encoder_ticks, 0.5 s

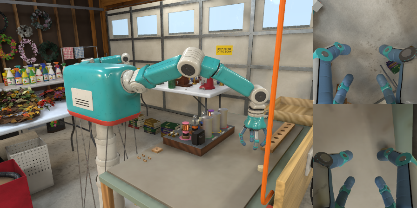R joints 44 116 -97 67 -39 59 -84, 164 -798 110, 1 1 -100, -88 -47 -2, 55, tips 0 -34 123, 34 0 123, 0 34 123, -34 0 124. L joints 77 65 -60 94 -98 97 140, 523 342 208, 14 14 -98, -11 99 13, 63, tips 0 38 123, 38 0 123, 0 -38 123, -39 0 123. Torso joints 429. Base. Camera -770 -1067 546, 73 63 -27, 64 -77 -4
2550,3365,941,2810,1600,2717,1095,55,0,-34,123,34,0,123,0,34,123,-34,0,124,2922,2791,1361,3121,935,3150,3637,63,0,38,123,38,0,123,0,-38,123,-39,0,123,429,0,0,2048

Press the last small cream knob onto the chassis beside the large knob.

2470,3227,858,2594,1797,2719,926,55,0,-34,123,35,0,122,0,34,124,-34,0,124,2922,2791,1361,3121,935,3150,3637,64,0,38,123,38,0,123,0,-39,123,-38,0,123,429,0,0,2048
